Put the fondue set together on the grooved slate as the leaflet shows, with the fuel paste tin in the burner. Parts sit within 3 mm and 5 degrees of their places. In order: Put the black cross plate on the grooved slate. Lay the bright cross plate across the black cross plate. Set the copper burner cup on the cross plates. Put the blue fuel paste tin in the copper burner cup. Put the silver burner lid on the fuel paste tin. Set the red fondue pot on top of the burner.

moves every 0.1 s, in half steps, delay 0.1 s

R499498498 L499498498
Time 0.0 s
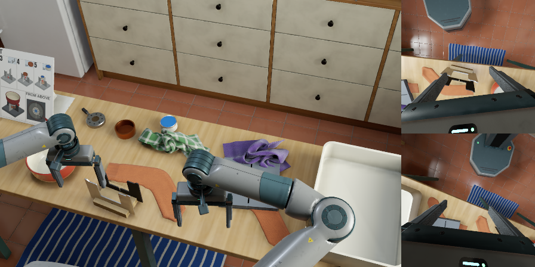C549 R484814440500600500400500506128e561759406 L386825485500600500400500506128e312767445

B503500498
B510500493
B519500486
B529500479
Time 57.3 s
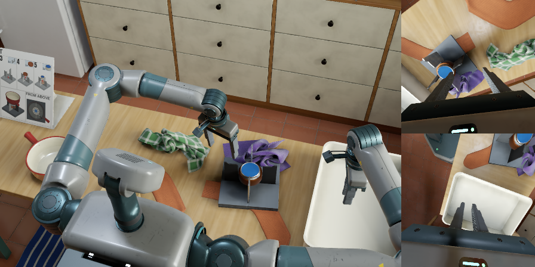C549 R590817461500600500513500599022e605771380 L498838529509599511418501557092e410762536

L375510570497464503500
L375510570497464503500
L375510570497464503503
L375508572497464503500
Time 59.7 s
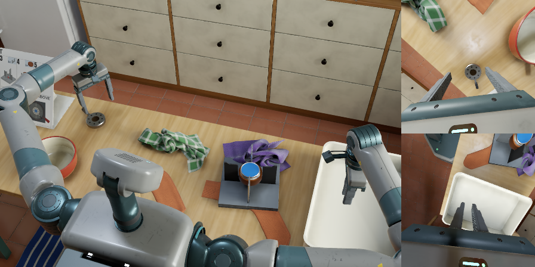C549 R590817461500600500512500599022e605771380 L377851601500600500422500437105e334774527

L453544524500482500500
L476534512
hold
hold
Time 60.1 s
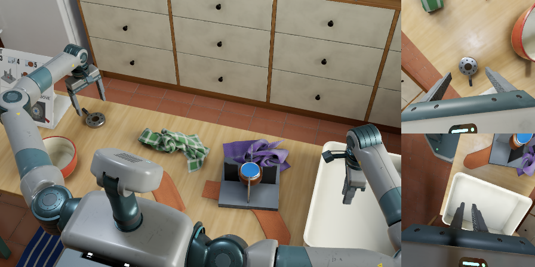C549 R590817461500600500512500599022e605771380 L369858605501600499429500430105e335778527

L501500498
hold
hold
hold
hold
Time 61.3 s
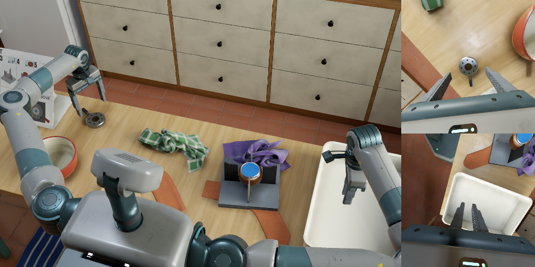C549 R590817461500600500512500599022e605771380 L369858605500600500429500430105e335778527

L501562496
L499574496
L499572498
L499560498
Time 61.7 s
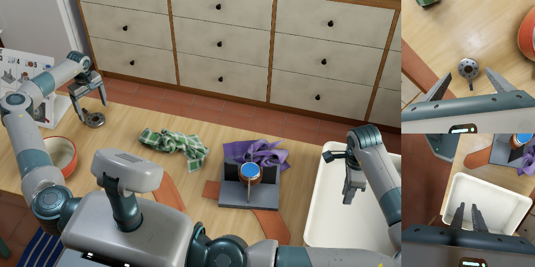C549 R590817461500600500512500599022e605771380 L369867605500600500429500430105e336783528

L501548498
L501536498502500501500
L499522498
L499510498
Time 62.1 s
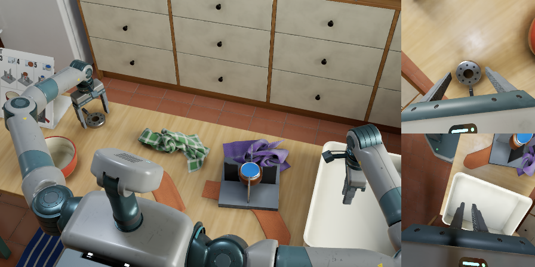C549 R590817461500600500512500599022e605771380 L369876605500600500429500430105e337787528

hold
hold
hold
L498498499500500500460
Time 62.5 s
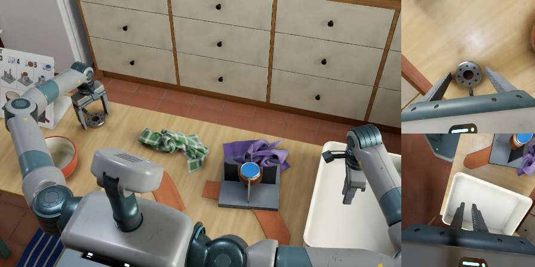C549 R590817461500600500512500599022e605771380 L369878604500600500429500430105e337788528

L498498499500500500460
L499498498500500500460
L501498498500500500490
L499498498500500500490
L499498498500500500490
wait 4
L501472496500492500500
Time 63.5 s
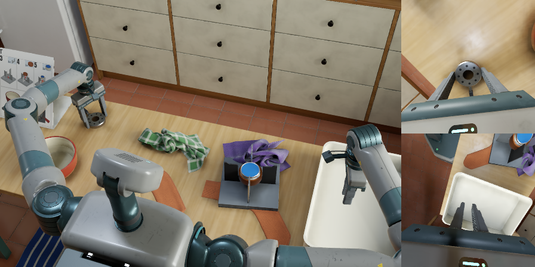C549 R590817461500600500512500599022e605771380 L369878604500600500429500430080e337788528

L506446493500484500500
L530414477500472500500e488452497
L552400459500462500500e487444494
L567412449500452500500e491450495
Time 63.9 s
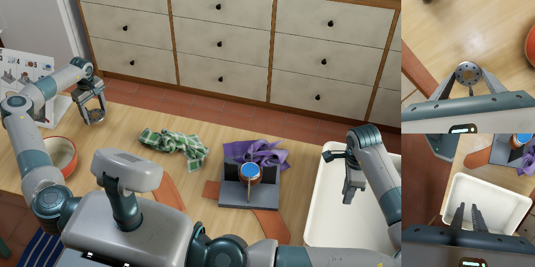C549 R590817461500600500512500599022e605771380 L372869603500600500437500423080e335784528

L568436445498444499500e497464497
L570458445498438499500
L576470441498436499500
L591474431498434499500
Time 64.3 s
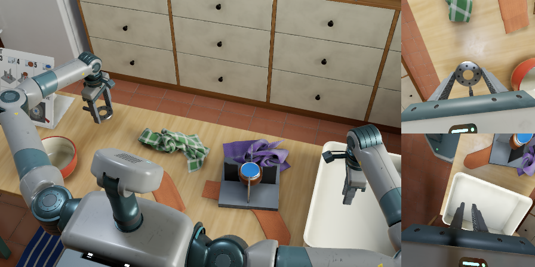C549 R590817461500600500513500599022e605771380 L384858594500600500465500406080e333777526

L608476417501434498500
L620474410501432498500e533478516
L624474405500432500500e541476518
L624474405498432499500e553478524
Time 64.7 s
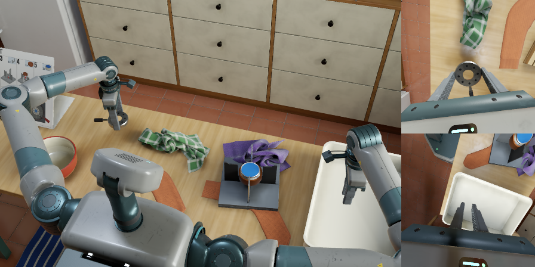C549 R590817461500600500513500599022e605771380 L402854581500600501503501400080e335774527

L623476407498432499500e563480527
L620478410499432498500e569476526
L619478414499432498500
L616478417499432498500
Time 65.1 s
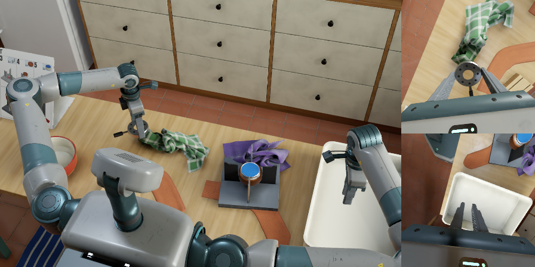C549 R590817461500600500512500599022e605771380 L423851566499600500542501409080e345769531

L613476420500432500500
L610478424500432500500
L606478429500432500500
L603480432501432498500e594476515
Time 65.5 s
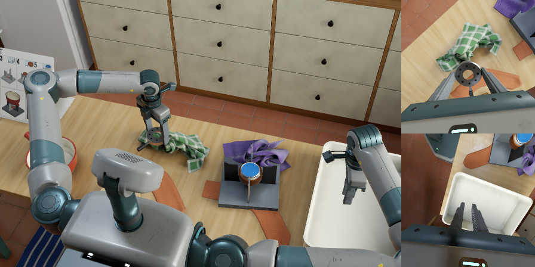C549 R590817461500600500512500599022e605771380 L442847553499600500574501432080e359765536

L603480434501432498500e595474511
L604480435501436498500e604474507
L611478434498440499500e613478504
L620476433498446499500e623478498
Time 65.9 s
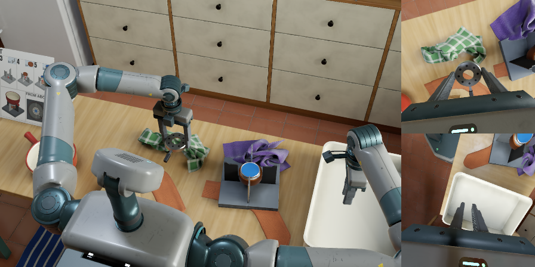C549 R590817461500600500512500599022e605771380 L461844542500600501594501465080e375761538

L628476431501448498500
L637476432501450498500
L640476435501448498500
L643476440501446498500
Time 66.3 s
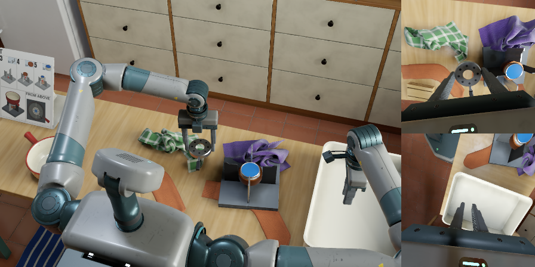C549 R590817461500600500513500599022e605771380 L483840531499600500600501496080e396757537

L642476443501442498500
L637478452501440498500
L626484460501438498500
L611500468501438498500
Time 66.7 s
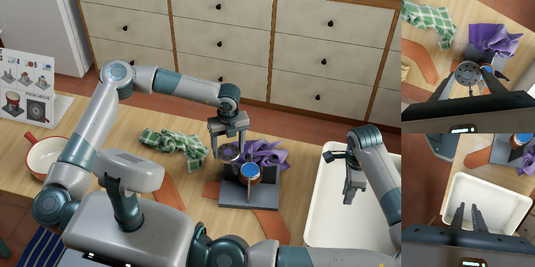C549 R591817461500600500512500599022e605771380 L507837522499600500596501529080e421755531

L595518474501442498500
L566536482501456498500
L536544490501470498500
L514536496501484498500
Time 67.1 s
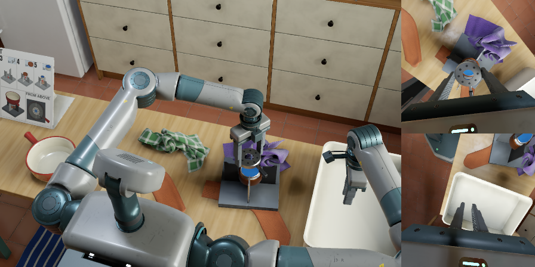C549 R591817461500600500512500599022e605771380 L523840518499600500582501557080e438757524

L502520499
hold
L496500499
hold
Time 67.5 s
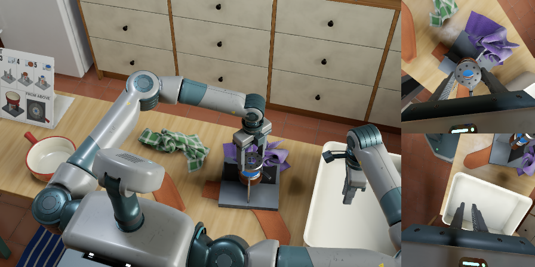C549 R590817461500600500512500599022e605771380 L524844518500600500579500561080e440759523

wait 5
L496496499
hold
hold
L494508500502498501500
L494520500
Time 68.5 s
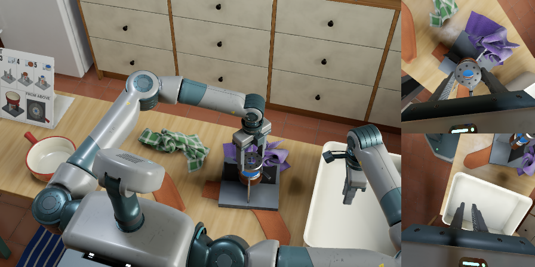C549 R590817461500600500512500599022e605771380 L523844518500600500579500561080e440759523

L494530500
L496532499
L496538499
L496540499
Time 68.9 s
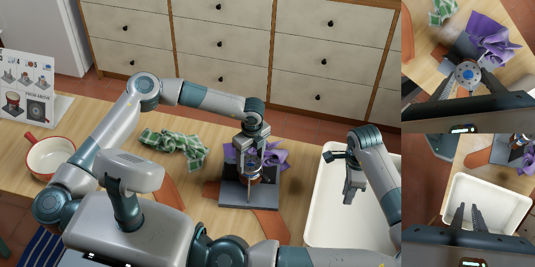C549 R590817461500600500512500599022e605771380 L523849519500600500579500562080e440762524

L496538499
L497530497
hold
L496506499
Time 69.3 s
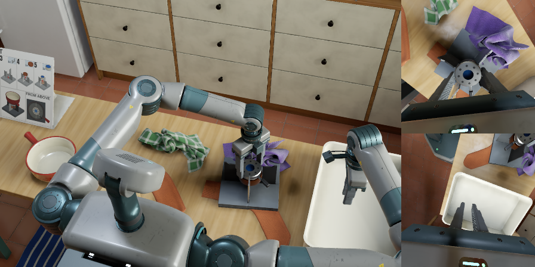C549 R590817461500600500512500599022e605771380 L523855518500600500579500562080e441766524

L498500499
hold
hold
L498500499500500500520
hold
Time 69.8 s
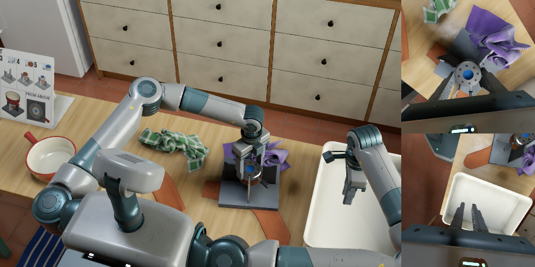C549 R590817461500600500513500599022e605771380 L523856518500600500579500562081e441766524

hold
hold
L496492499
L496470499
L494444498
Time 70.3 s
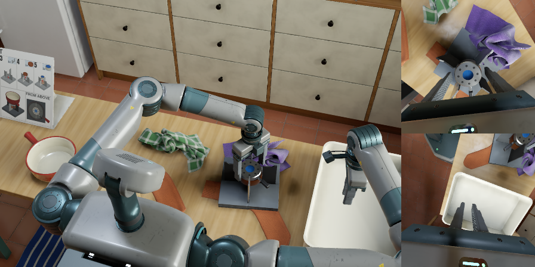C549 R590817461500600500512500599022e605771380 L523856518499600500579500562100e441766524

L486414498500496500500
L468398497500492500500
L432412499499484502500
L396438501498478501497e413438527
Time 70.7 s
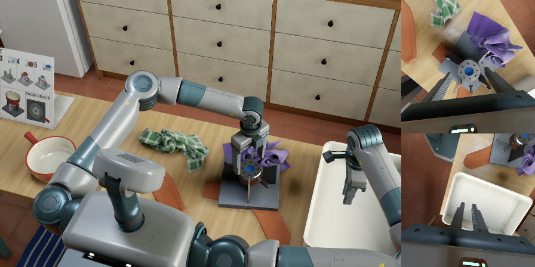C549 R591817461500600500512500599022e605771380 L521845519499600500577500563100e438759524

L370468504497478503500e392454535
L357486504497478503493
L354498507497482503500
L353502511497482503495
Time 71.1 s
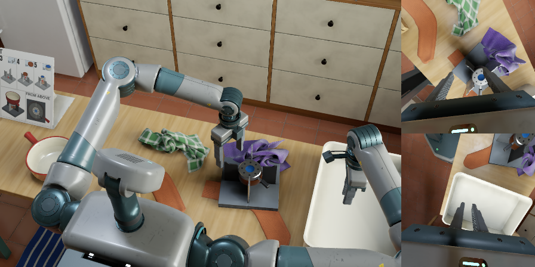C549 R590817461500600500512500599022e605771380 L502837519499600500569501572090e421749529

L354504516495484503500
L355504520495484503496
L355504524497486503500
L356504529497486503496
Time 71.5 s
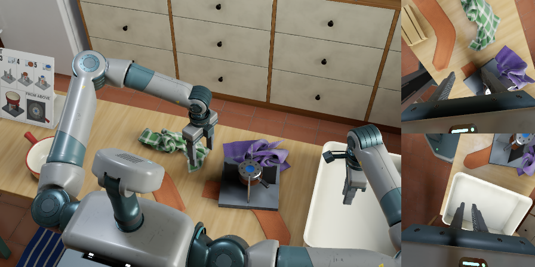C549 R590817461500600500513500599022e605771380 L478837521498600498562503579081e398747534

L358504529497484503500
L358504531497484503496e365504492
L359504534497480503500e367504484
L360502536498478501497
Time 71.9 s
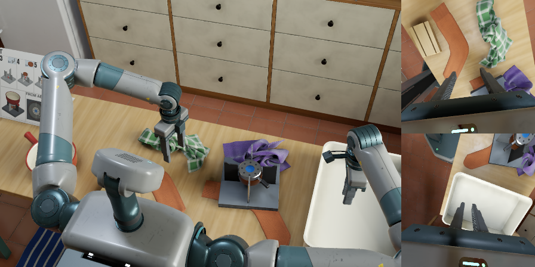C549 R590817461500600500512500599022e605771380 L455838527498600496554504584073e374747534

L362502539498476501500
L361502541496476501497
L362502543495476503500
L362502543495476503497
